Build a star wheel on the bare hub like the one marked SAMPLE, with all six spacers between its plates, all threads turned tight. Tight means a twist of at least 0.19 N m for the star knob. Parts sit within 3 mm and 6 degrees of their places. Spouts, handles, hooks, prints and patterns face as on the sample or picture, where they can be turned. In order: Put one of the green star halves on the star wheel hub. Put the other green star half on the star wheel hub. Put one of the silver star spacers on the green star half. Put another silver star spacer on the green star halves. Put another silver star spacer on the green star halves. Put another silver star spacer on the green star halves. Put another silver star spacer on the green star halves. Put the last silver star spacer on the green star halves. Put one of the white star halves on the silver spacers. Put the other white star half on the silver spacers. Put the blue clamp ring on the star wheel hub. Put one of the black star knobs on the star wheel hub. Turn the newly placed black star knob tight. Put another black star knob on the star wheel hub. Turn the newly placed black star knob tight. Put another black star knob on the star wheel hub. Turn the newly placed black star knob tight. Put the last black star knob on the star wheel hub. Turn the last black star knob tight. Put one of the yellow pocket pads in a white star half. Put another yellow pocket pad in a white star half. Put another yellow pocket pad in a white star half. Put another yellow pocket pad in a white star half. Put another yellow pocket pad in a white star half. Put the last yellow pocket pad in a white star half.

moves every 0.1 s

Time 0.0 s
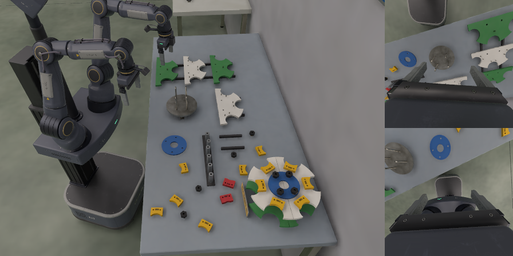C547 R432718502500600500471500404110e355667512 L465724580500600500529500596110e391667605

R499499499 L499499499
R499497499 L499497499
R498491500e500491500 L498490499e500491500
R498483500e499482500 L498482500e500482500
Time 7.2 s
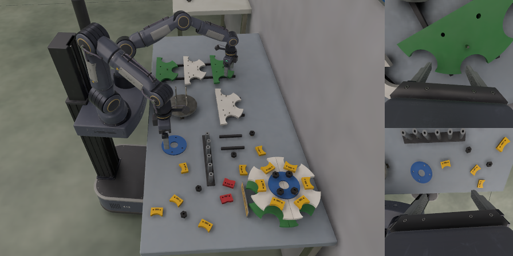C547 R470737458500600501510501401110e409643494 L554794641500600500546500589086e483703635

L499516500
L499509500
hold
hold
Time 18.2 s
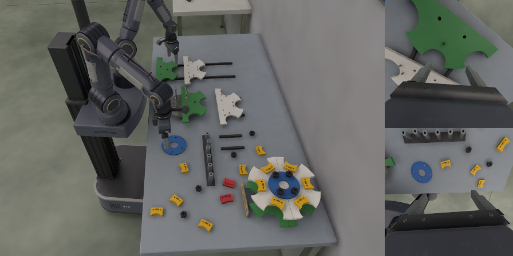C547 R469736458500600501510501401110e409643494 L464784663500600500448500585086e435655645

L494513511501497500500
L499508503
hold
hold
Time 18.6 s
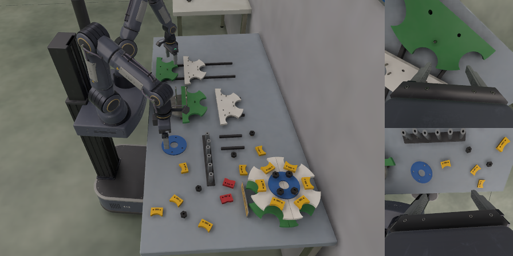C547 R469736458500600501510501401110e409643494 L463788667499600500446499584086e438658647

hold
hold
L499499499
L499499498
hold
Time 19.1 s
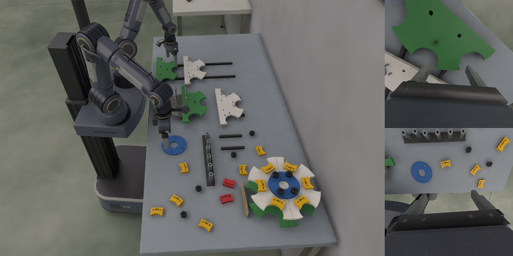C547 R469736458500600501510501401110e409643494 L463788666499600500446499584086e438658647

hold
hold
L499505500
L499512499
L499519499
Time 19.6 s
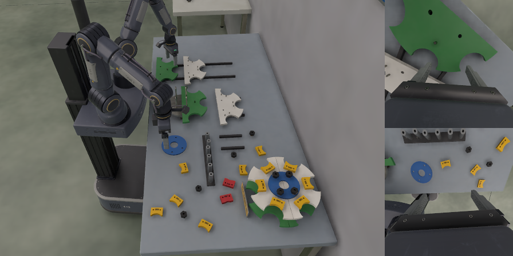C547 R469737458500600501510501401110e409643494 L463791666499600500446499584086e440659648

L499522500
L499518501499500499500
L499512500
hold
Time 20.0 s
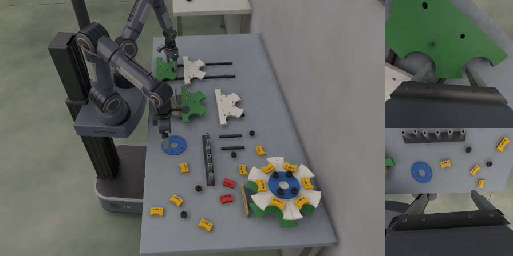C547 R469736458500600501510501401110e409643494 L463799666500600499446500584086e445665653

L499501499
hold
L499499500500500500468
L499499500
hold
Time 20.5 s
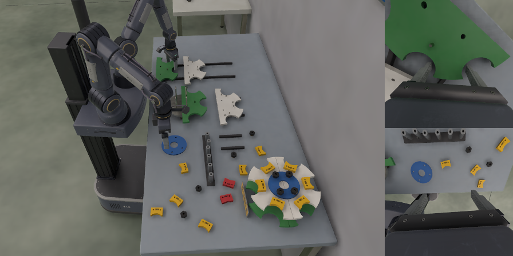C547 R469736458500600501510501401110e409643494 L463799666500600499446500584086e445666653

hold
hold
hold
hold
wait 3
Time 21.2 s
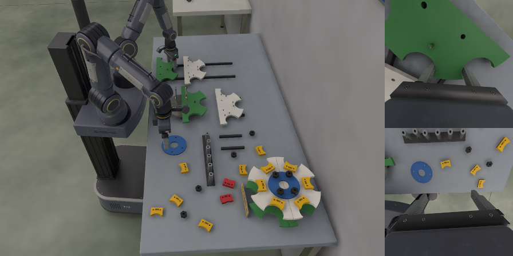C547 R469736458500600501510501401110e409643494 L463799666500600499446500584066e445666653

L499490499
L501480499
L509472494500501500500
L519469488500503500500
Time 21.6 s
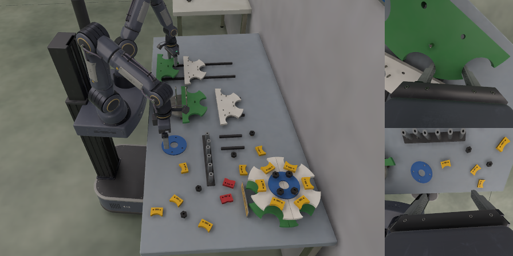C547 R469736458500600501510501401110e409643494 L466790664500600500447500585066e441660649

L526473483500505500500
L529479481500507501500
L530483478500508500500
L530486476500509500500
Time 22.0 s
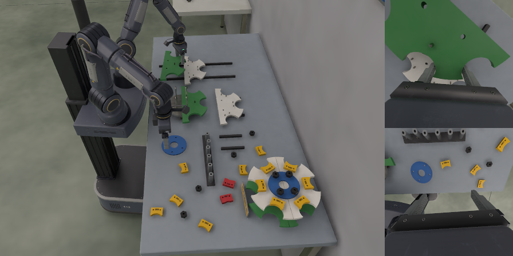C547 R470736458500600501510501401110e409643494 L479782655500600501456500590066e441656641

L528487475499511500500
L527487474499512500500
L525487473500513500500
L525487470500515500500
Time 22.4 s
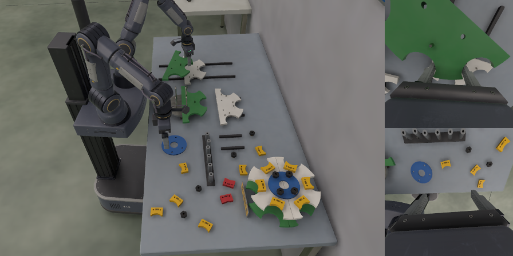C547 R469736458500600501510501401110e409643494 L491776644500600501475499597066e444655636

L523488468499516500500
L520489468499516500500
L518488467500517500500
L517488465500519500500
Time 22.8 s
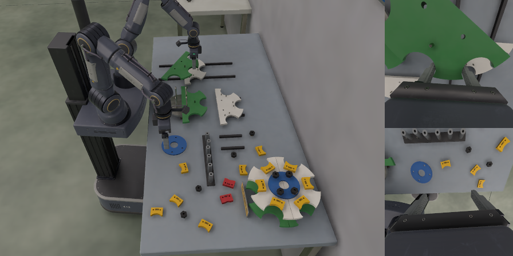C547 R469737458500600501510501401110e409643494 L500772629500600500501500600066e446655632

L514488463499520500500
L511488462499521500500
L508488461500522500500
L505488460500523500500
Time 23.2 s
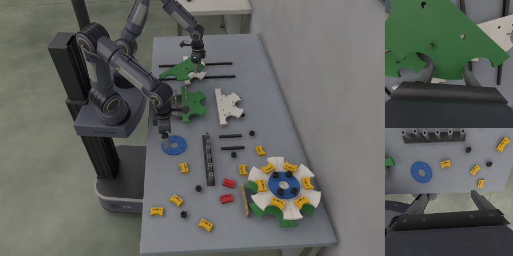C547 R469737458500600501510501401110e409643494 L505767612500600500533500594066e448655628

L501489457500525501500
L498490457500526501500
L495491457499527500500
L491492456499528500500
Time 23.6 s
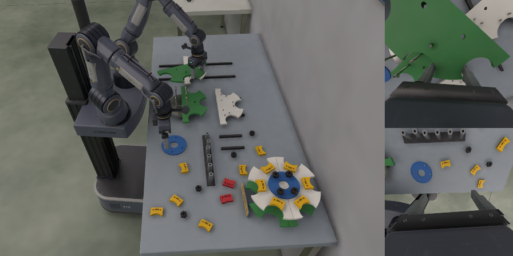C547 R469737458500600501510501401110e409643494 L504763593500600500568500573066e450655623

L486494457500529500500
L482496457500531500500
L477497457500532501500
L474498459500533501500
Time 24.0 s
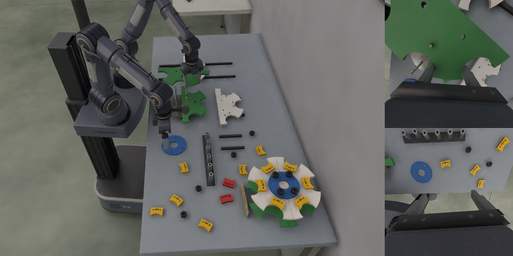C547 R469737458500600501510501401110e409643494 L495762574500600500594500533066e451655618

L470498462500534500500
L465498464500535500500
L462498467500537500500
L459498469500539501500
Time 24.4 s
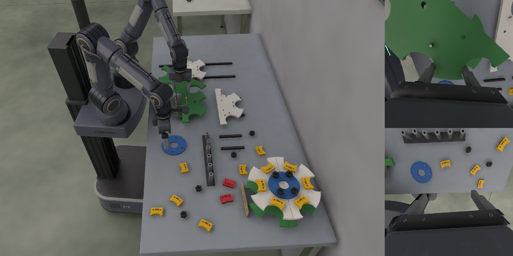C547 R469737458500600501510501401110e409643494 L480761558500600500597500477066e451654613

L457499474500539501500
L456500479500539500500
L457501484500539500500
L462502489500535500500
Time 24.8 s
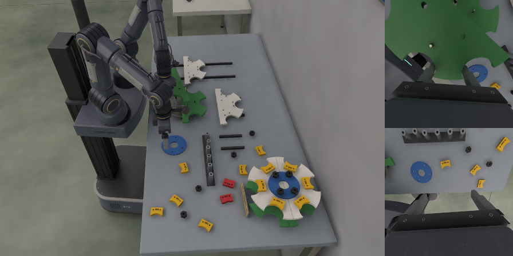C547 R469737458500600501510501401110e409643494 L461762549500600500567500426066e450653610

L474507494500523500500
L488510498501510500500
L496506500500504500500
L498501501500501500500
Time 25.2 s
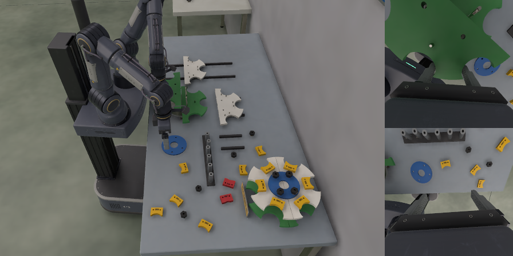C547 R470737458500600501510501401110e409643494 L456765548500600499554500416066e452654607

hold
hold
L500499501501500499500
hold
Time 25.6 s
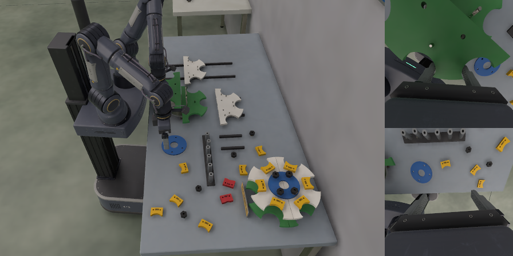C547 R469737458500600501510501401110e409643494 L456765548500600500554500416066e452654607

L499501501
L499503501
L499504501
L499504501501500499500
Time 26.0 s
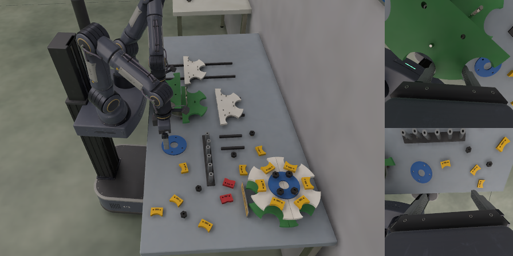C547 R469737458500600501510501401110e409643494 L456767548500600500554500416066e452655606

L499505501
L499505501
L500504501
L500504501
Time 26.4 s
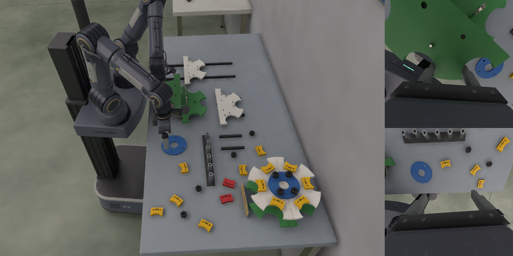C547 R469737458500600501510501401110e409643494 L456769548501600501554500416066e453655604

L500504500
L499504501
L499502502
L498500502
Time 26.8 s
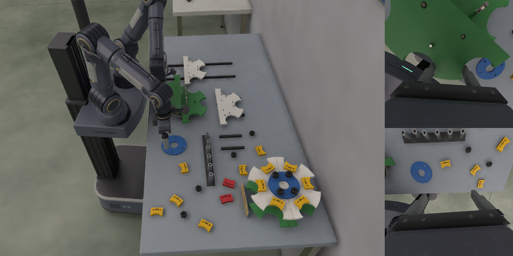C547 R469737458500600501510501401110e409643494 L456771549501600501554500416066e454656603

L498499500
L499499499
L501500500
hold
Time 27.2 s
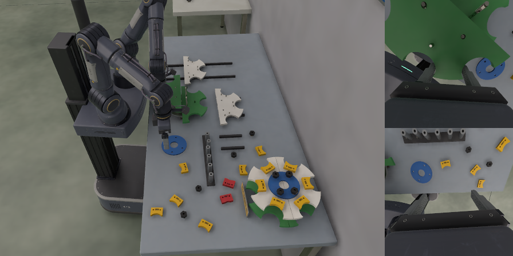C547 R469737458500600501510501401110e409643494 L456771548501600501555500416066e454656602

L499501501
L499502501
hold
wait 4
L498499502
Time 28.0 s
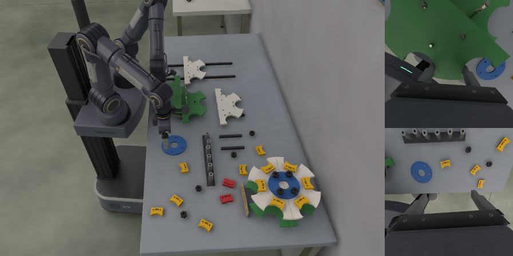C547 R469737458500600501510501401110e409643494 L456772548501600501554500416066e455657602

hold
hold
hold
L499507501
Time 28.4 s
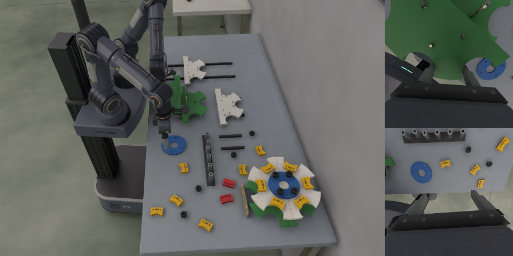C547 R469737458500600501510501401110e409643494 L456772549501600501554500416066e454656602

L499516501
L499524501
L499528500
L499528501
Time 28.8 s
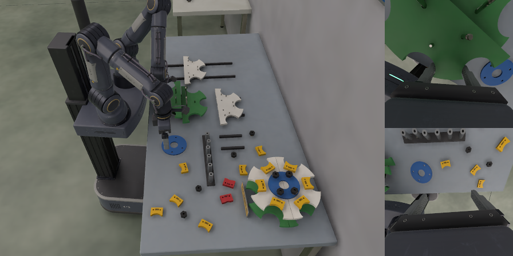C547 R469737458500600501510501401110e409643494 L456784549500600501554501416066e459661595

L499524501
L499518501
L499513501
L499508501
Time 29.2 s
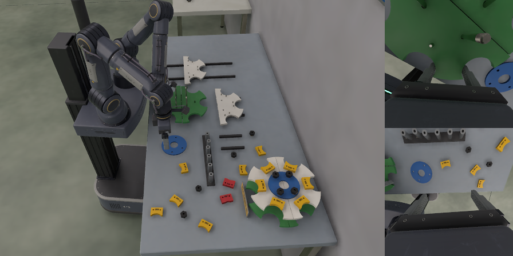C547 R469737458500600501510501401110e409643494 L456792549501600501554500416066e461665587

L499504501
L499501501
hold
hold
L499501501499500500515
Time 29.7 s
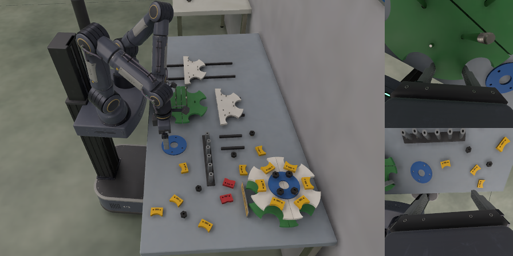C547 R469737458500600501510501401110e409643494 L456792549501600501554500416066e462666586

hold
hold
hold
hold
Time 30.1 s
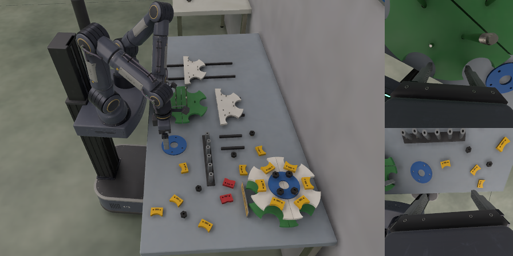C547 R469737458500600501510501401110e409643494 L456793549501600500554500416081e462666586

hold
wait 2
R499499501500500500460 L500489501
R499499501500500500460 L500477502500499500500
R499499502499500499460 L502462506500497500500
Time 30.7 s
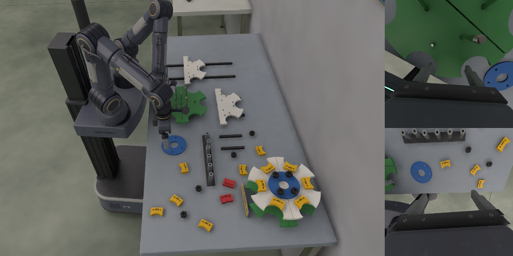C547 R469737458500600501510501401110e409643494 L456788549501600500555500416081e460663591

L507451512500495500500
R498499501500500500460 L514448523500491500500
R499499501500500500460 L520453534500486500500
R499499501500500500461 L523460543500483501500
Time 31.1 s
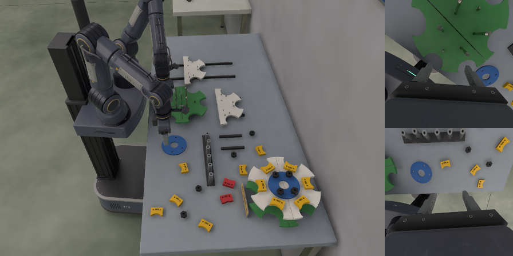C547 R469737458500600500510500401060e409643494 L462767558501600500566499424081e450654613

L524467549500480501500
L524474552500479500500
L523478555501478500500
L520481556501478500500
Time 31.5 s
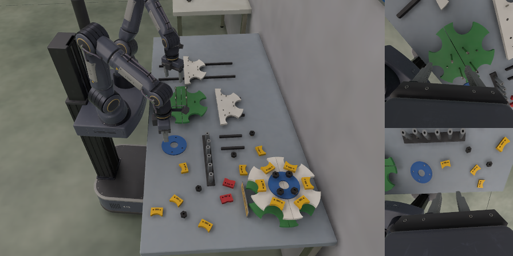C547 R469737458500600500510500401035e409643494 L473755580500600500586500448081e435649630

L517482556500478500500
L513481556500478500500
L511481557501478500500
L508482556501478500500
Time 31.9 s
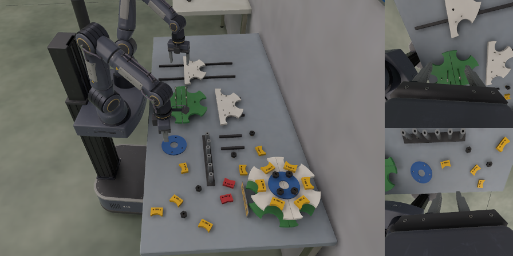C547 R469737458500600500510500401035e409643494 L480746605500600500598500480081e421647636

L505482558501478500500
L502482560501478500500
L499483560501477500500
L496484560500477500500
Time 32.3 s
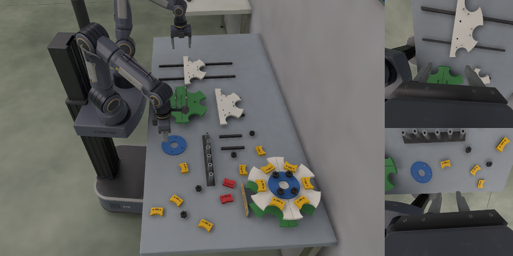C547 R469737458500600500510500401035e409643494 L482739630500600500599500514081e411647637

L494487560500478500500
L491491556501480500500
L491495547501483500500
L493501531501489499500
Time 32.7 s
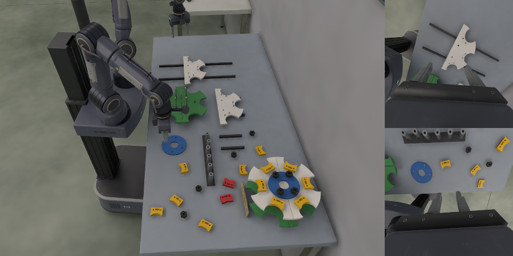C547 R469737458500600500510500401035e409643494 L479735655500600500590501544081e409646637

L496508513501495500500
L498507504
L499502501500500500500
hold
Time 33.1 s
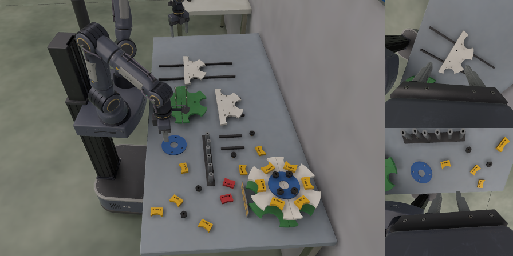C547 R469737458500600500510500401035e409643494 L478737659500600500588500548081e410647637

L499499499
hold
hold
L499500499
L499500498
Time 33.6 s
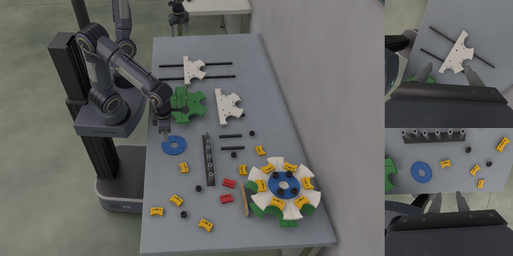C547 R469737458500600500510500401035e409643494 L478737658500600500588500548081e410647637

hold
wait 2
R499499500
R500498500
R501497499500499498500
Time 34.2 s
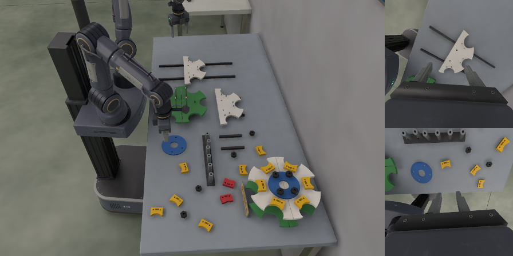C547 R470736458500600500511500401035e409643494 L478737658500600500588500547081e410647637

R502495499500499497500
R502494498500499497500
R503492498500499496500
R505491498500498495500e489500495
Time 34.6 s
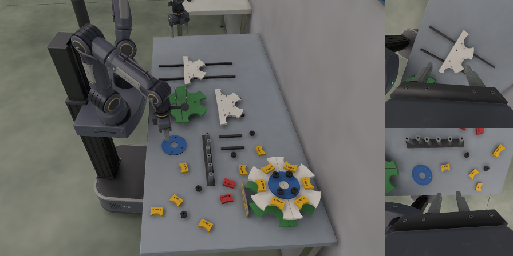C547 R471733457506600500513500401035e405643491 L478737658500600500588500547081e410647637

R506490498500498494500e489501494
R506489497501498494500
R507490497501497493500
R508491497501497493500e487503486
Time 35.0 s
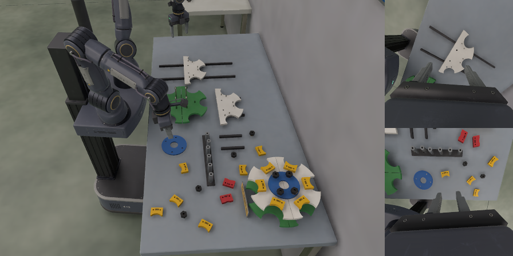C547 R475729456516599502517499401035e400644488 L478737658500600500588500547081e410647637

R509492498502497493500e489504483
R510493498503497493500e490506480
R511496499503496493500
R513499500503496494500e495509477
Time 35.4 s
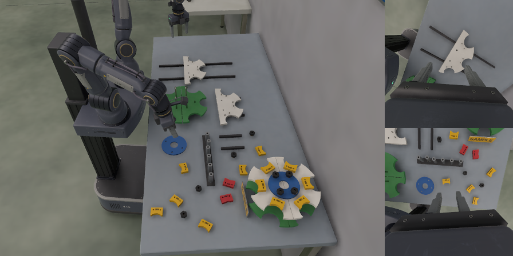C547 R480727455526596507522501402035e396646480 L478737658500600500588500547081e410647637

R514501501504495495500e498511473 L499499500
R516505503504494495500e502511474
R517509505504495496500e506511476
R517512507504494498500e511512477
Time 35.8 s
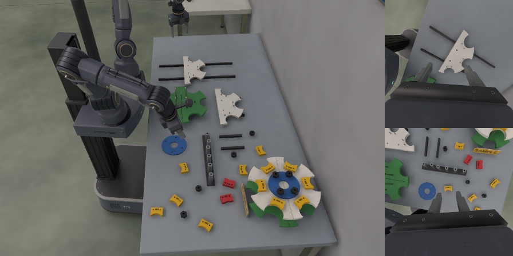C547 R487730457530594515530506405035e396651468 L478737658500600500588500547081e410647637

R519515510503493499500e516514478
R520519513503493499500e520514480
R520522517503492500500e525514482
R520524520502491501500e529513486
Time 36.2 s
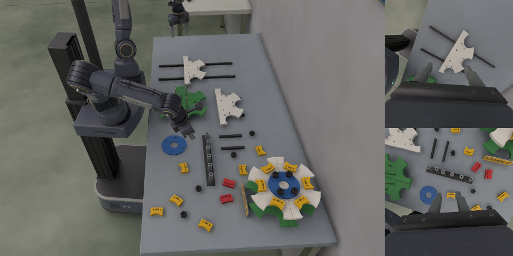C547 R497739463528593523541510409035e405657459 L478737658500600500588500547081e410647637

R520526523501491502500e533513490
R518527525500491503500e534512494
R517528528499490504500e537512499
R515528529498490504500e537511504
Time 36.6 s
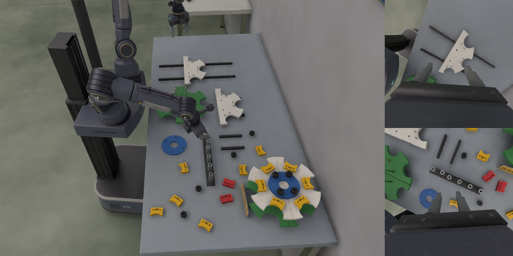C547 R505752474519595526554513416035e421663456 L478737658500600500588500547081e410647637

R513528530497490504500e537510509
R511527528495490503500e535508513
R510526528495489503500e534507516
R508524528494489503500e533507519
